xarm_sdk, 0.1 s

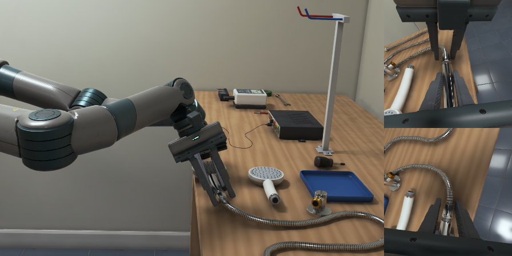R 769 -406 33, 41 -31 -86, -91 -3 -42, 33. L 771 -332 25, 13 -85 -50, -96 2 -27, 25. Camera 495 -1458 529, 18 94 -29, 98 -17 4
right.set_servo_cartesian([769.5, -405.5, 33.1, -153.9, -17.2, -96.6])
right.set_gripper_position(218)
left.set_servo_cartesian([771.2, -331.6, 24.7, -151.5, -55.0, -115.1])
left.set_gripper_position(165)

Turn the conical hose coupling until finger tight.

right.set_servo_cartesian([767.8, -403.2, 34.0, -131.4, -14.2, -98.3])
left.set_servo_cartesian([771.0, -331.4, 24.5, -151.6, -55.0, -115.2])
left.set_gripper_position(1)
